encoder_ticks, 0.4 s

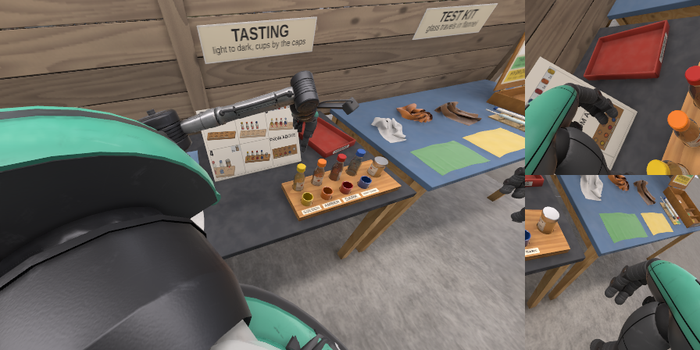R joints 81 49 -68 110 -120 82 -130, 520 -137 311, 0 0 -100, 99 14 0, 50, tips 15 14 124, 24 79 125, 6 79 126, -10 40 66, -21 39 59. L joints 52 61 -46 113 41 -88 65, 513 300 238, 1 1 -100, -90 -43 -1, 66, tips 15 -6 124, 23 -87 125, 6 -87 125, -10 -40 66, -21 -39 60. Torso joints 346. Base. Head 45 45. Camera 74 55 584, 47 50 -72, 70 -71 -3
2972,2602,1278,3298,677,2975,565,50,15,14,124,24,79,125,6,79,126,-10,40,66,-21,39,59,2635,2746,1527,3337,2517,1048,2783,66,15,-6,124,23,-87,125,6,-87,125,-10,-40,66,-21,-39,60,346,0,0,2048,2558,2560

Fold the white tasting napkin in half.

2972,2600,1277,3296,677,2976,565,50,15,14,124,24,80,125,6,79,126,-10,40,66,-22,40,58,2635,2746,1527,3335,2518,1049,2782,66,15,-6,124,23,-87,125,6,-87,125,-10,-40,66,-21,-39,60,346,-15,11,2111,2558,2560
